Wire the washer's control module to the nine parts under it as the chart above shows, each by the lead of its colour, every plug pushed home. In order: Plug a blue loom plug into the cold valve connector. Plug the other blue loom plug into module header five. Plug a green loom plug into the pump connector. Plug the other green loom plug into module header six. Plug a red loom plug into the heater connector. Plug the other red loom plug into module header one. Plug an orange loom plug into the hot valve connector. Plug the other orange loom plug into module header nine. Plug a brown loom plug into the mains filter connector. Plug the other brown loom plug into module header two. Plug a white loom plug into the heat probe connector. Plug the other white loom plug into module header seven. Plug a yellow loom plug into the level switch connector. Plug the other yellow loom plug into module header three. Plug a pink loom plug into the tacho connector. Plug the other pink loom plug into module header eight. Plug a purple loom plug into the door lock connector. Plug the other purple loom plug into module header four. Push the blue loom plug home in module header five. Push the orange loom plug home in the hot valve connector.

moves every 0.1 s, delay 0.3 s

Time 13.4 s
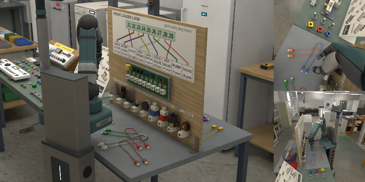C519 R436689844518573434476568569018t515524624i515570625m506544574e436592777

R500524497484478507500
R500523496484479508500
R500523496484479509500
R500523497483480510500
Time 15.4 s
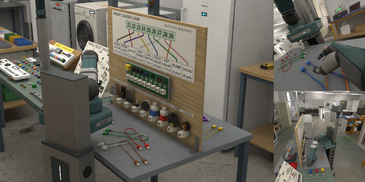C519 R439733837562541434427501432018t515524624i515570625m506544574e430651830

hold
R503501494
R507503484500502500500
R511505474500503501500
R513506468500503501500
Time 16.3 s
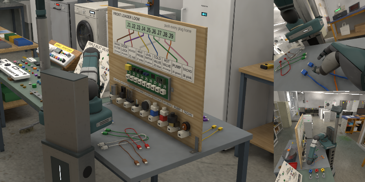C519 R442736827560541431425501434018t515524624i515570625m506544574e433646829

R506508492
R502504497
hold
hold
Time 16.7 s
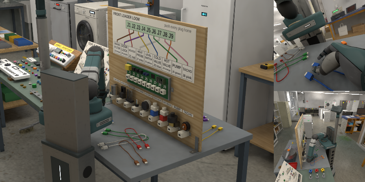C519 R448741816555542427420500440018t515524624i515570625m506544574e439645828

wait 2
R501501500
R501502500
R500502500500500500500
R500502500
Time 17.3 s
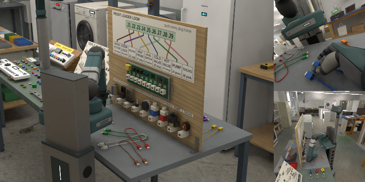C519 R448742815554542427420500440018t515524624i515570625m506544574e440645829

R500502500
R500502500
R500502500
R500502500
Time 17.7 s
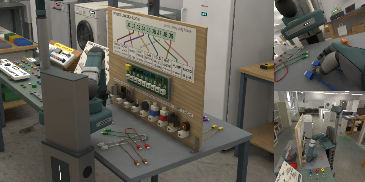C519 R448743815554542427420500441018t515524624i515570625m506544574e440646829

R500502500
R501502500
R500502500
R500502500
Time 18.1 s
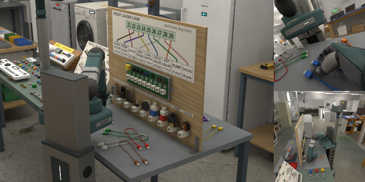C519 R448744815554542427420500440018t515524624i515570625m506544574e440647829

R500503499
Ri499500500
R500500500t498500500
Rt497500500
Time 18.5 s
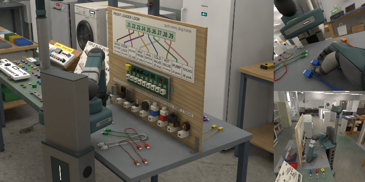C519 R448745815554542427420500440018t516524624i516570625m506544574e440648829

hold
Ri499500500
Rt497500500
hold
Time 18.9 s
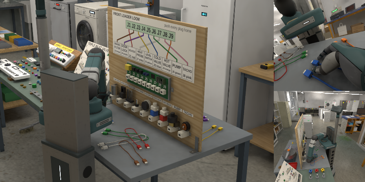C519 R448744815554542427420500440018t516524624i516570625m506544574e440648829

R501500499
R501499499i499501501
R501498498
R501499498
Ri501499499
Rt500501500
R500501500
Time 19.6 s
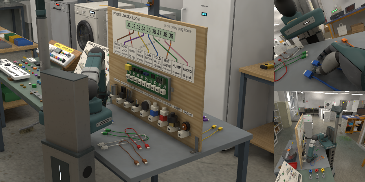C519 R448744815554542427420500441019t514523624i515571626m506544574e440647829

hold
hold
Rt500505500i499497500
hold
Rt500505500i499496500
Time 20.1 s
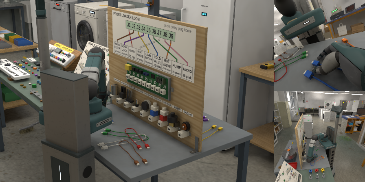C519 R448744815554542427420500441018t515524624i516570625m506544574e440647829

Rt500505500i500496500
Rt500505500i500496500
Ri501496500
Rt500505500i501496500
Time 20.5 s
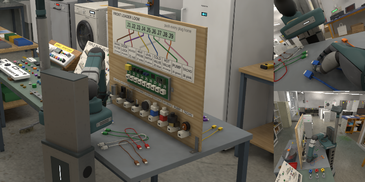C519 R448744815554542427420500441012t515529625i515567625m506544574e440647829

Rt500501500i500499500
Rt500504499i500497499m500500499
Rt501508497i501493497m500500497
Rt501510497i502490497
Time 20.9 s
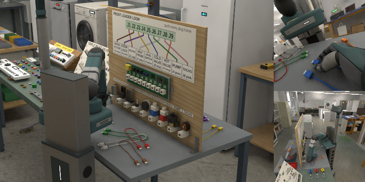C519 R448744815554542427420500441006t515532625i516564625m506544574e440647829

Rm500500497
Rm500500497
Rm500500497
Rm500500497
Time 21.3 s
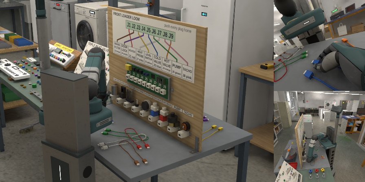C519 R448744815554542427420500441004t516534624i516563625m506544572e440647829

R500499500t501511497i501489497m500500497
R499493501t502516494i502484495m500500497
R498486502500499500500t502517494i502484494m500500497
R496475504501499499500t502517494i502483494m500500497
R494466506502498498500
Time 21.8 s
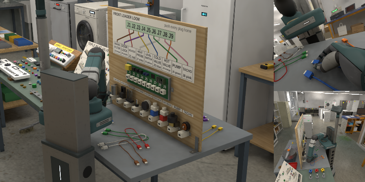C519 R448744815554542427420500441004t516534624i516562625m506544568e440647829

R493460510504499494500m500501498
R492460514507502490500
R492462518510505485500
R492463521513508481500
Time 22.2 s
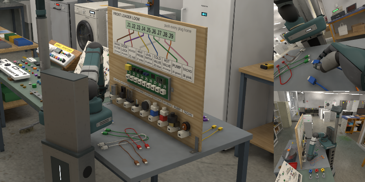C519 R446732817557542429421504439003t516535624i515562625m507544564e438638826

R491464524515510480500
R491466524516512480500
R490466524517514480500
R489466524517515482500
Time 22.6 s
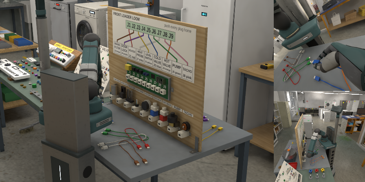C519 R443715826561540431421533449004t516535624i515562625m507545563e435624818

R488465524517516483500
R488466524517517484500
R489467523517518485500
R489468522517519487500
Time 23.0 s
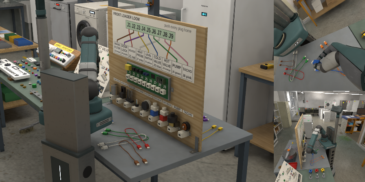C519 R438700836558540429427565477004t516535624i515562625m507545563e433614810

R491469521517520488500
R492471520517521490500
R494473518516522491500
R494475518516523492500
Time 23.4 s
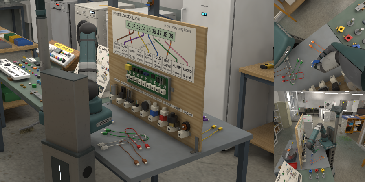C519 R433686846547547425443581515004t516535624i515562625m507545563e432606802

R495475517516523494500
R495476516516524495500
R495476516516524496500
R495476516516524498500
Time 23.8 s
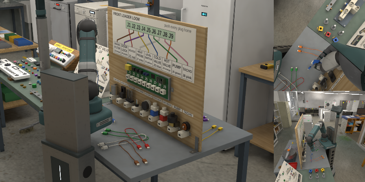C519 R430675855528560425465579550004t516535624i515562625m507545563e433601795

R495475516516524499500
R494475515516524500500
R494476515516525502500
R494476514516524503500
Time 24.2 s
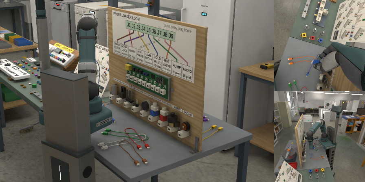C519 R427665862506576435493565575004t516535624i515562625m507545563e433596787

R494475513516524505500
R494472512516524506500
R494467510515523508500
R496463508515522509500
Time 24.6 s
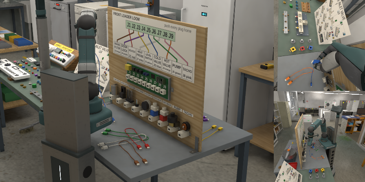C519 R423655870483589457521546586004t516535624i515562625m507545563e434592779

R497459504514520509500
R499457500512518509500
R500456499511516509500
R500457498510514509500
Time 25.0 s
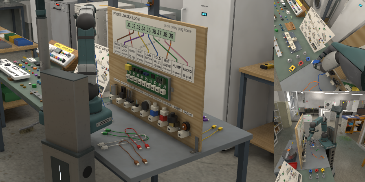C519 R420640875462592488546530583004t516535624i515562625m507545563e434589768

R500457497509513509500
R500456497509512509500
R500457497509512510500
R500458497509512510500
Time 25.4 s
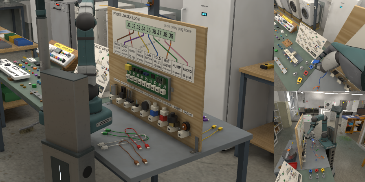C519 R420623876451587510560525576004t516535624i515562625m507545563e435587759

R500462497509510509500
R500470498507508508500
R500483499
R500494500501501501500
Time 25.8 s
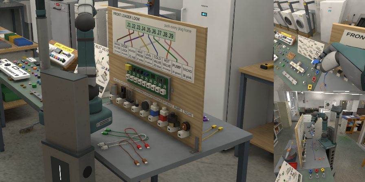C519 R419604875443576531570524568004t516535624i515562625m507545563e435587753

hold
hold
hold
hold
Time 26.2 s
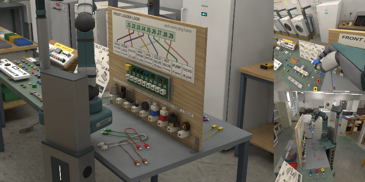C519 R419595875441570540572525564004t516535624i515562625m507545563e435587751

hold
hold
hold
hold
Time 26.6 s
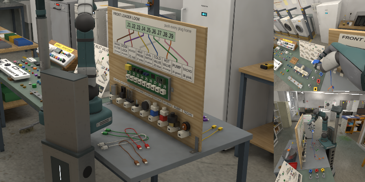C519 R419595875441570540572525564004t516535624i515562625m507545563e435587750

hold
hold
hold
hold
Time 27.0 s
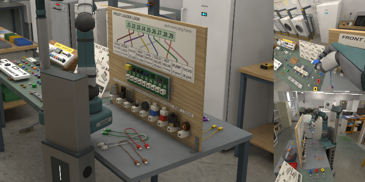C519 R419595875441570540572525564004t516535624i515562625m507545563e435587750

hold
hold
hold
hold
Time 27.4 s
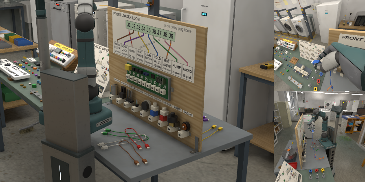C519 R419595875441570540572525564004t516535624i515562625m507545563e435587751

hold
hold
hold
R500500502
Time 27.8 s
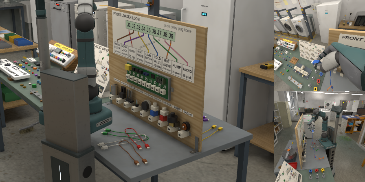C519 R419595875441570540572525564004t516535624i515562625m507545563e435587751

R500498512
R500496523
R500496531500501500500
R500496533
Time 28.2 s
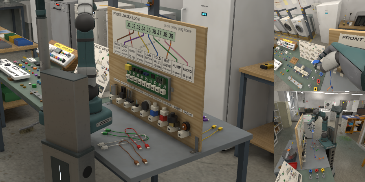C519 R419595875441570540572525564004t516535624i515562625m507545563e435587751

R500495533
R501495533
R501495533501501500500
R501495532
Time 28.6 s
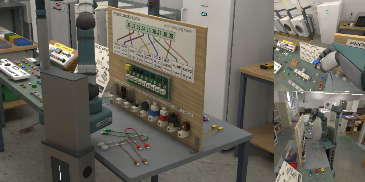C519 R419593889441570540573525564004t516535624i515562625m507545563e435588764

R501495530
R501496527
R501498516
R500499505
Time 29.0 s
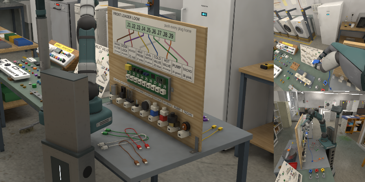C519 R420591901441570541573525563004t516535624i515562625m507545563e434594782

hold
hold
R500500501500501501500
hold
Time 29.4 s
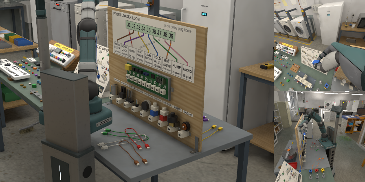C519 R420590909441570541574525563004t516535624i515562625m507545563e434600794

R500499499500500500500
hold
hold
hold
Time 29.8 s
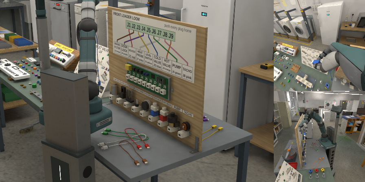C519 R420590909441569541574525562004t516535624i515562625m507545563e434600794

hold
hold
hold
hold
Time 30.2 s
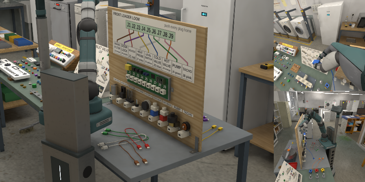C519 R420590909441570541574525563004t516535624i515562625m507545563e434600794

hold
hold
hold
Rt501516495i503482494
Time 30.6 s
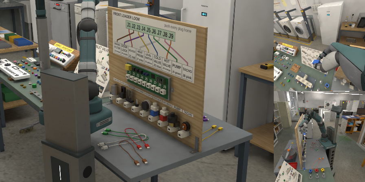C519 R420590909441570541574525563004t516535624i515562625m507545563e434600794

hold
hold
hold
hold
